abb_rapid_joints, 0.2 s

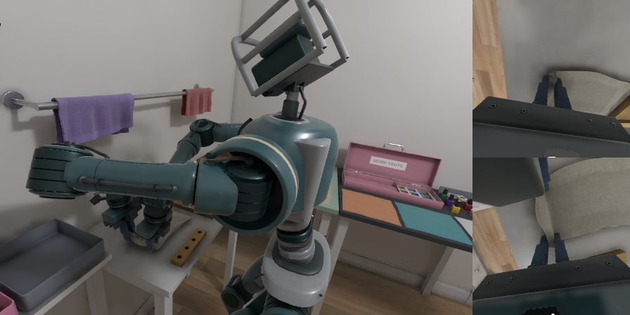R joints 85 -12 -113 85 -104 75 -78, 365 112 36, 20 -10 -97, 1 -99 10, 13. L joints 93 27 -122 89 -77 57 56, 459 113 36, -10 -11 -99, 1 -99 11, 12. Torso joints 393. Base. Camera -58 582 586, 32 -88 -36, -92 -38 10
T_ROB_R: MoveAbsJ [85.1,-12.5,-113.4,85.2,-104.3,75.3,-78.2], vmax, fine, tool0;
T_ROB_R: g_MoveTo 13.4;
T_ROB_L: MoveAbsJ [93.0,26.7,-121.6,89.1,-76.9,57.3,55.8], vmax, fine, tool0;
T_ROB_L: g_MoveTo 12.5;
Set_torso [392.6];
Set_base [0.0,0.0,0.0];

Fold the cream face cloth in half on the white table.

T_ROB_R: MoveAbsJ [87.2,-9.3,-112.1,89.9,-103.9,75.3,-77.2], vmax, fine, tool0;
T_ROB_R: g_MoveTo 9.4;
T_ROB_L: MoveAbsJ [94.6,24.9,-120.8,89.2,-75.8,59.7,57.4], vmax, fine, tool0;
T_ROB_L: g_MoveTo 9.1;
Set_base [-0.2,0.1,0.0];
